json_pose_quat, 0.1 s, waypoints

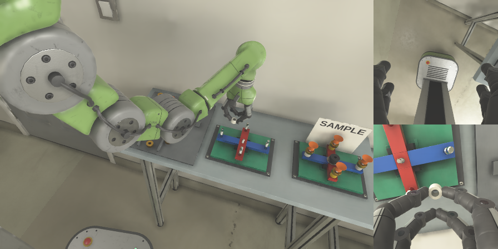R 477 -519 92, 1 0 -100, 35 94 1, 14, tips 19 -15 146, 18 15 146, -18 5 145, -18 -5 145. L 415 93 168, 0 0 -100, 17 -98 0, 126, tips 18 74 147, 18 -74 147, -18 -74 147, -18 74 147. Base. Camera -157 -430 721, 67 10 -74, 15 -99 0
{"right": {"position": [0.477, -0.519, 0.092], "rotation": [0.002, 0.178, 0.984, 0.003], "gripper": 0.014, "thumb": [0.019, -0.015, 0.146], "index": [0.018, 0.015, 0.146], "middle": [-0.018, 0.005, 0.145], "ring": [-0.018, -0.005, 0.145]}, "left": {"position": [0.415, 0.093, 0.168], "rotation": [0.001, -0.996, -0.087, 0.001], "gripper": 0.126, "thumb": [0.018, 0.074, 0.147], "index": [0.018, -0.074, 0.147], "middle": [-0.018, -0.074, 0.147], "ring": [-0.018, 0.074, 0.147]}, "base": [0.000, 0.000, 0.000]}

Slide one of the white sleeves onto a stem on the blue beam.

{"right": {"position": [0.418, -0.599, 0.122], "rotation": [0.001, 0.173, 0.985, -0.001], "gripper": 0.000, "thumb": [0.019, -0.003, 0.141], "index": [0.018, -0.003, 0.138], "middle": [-0.018, -0.012, 0.136], "ring": [-0.018, 0.012, 0.136]}, "left": {"position": [0.415, 0.094, 0.167], "rotation": [-0.002, -0.996, -0.084, 0.002]}, "base": [0.001, 0.000, 0.000]}
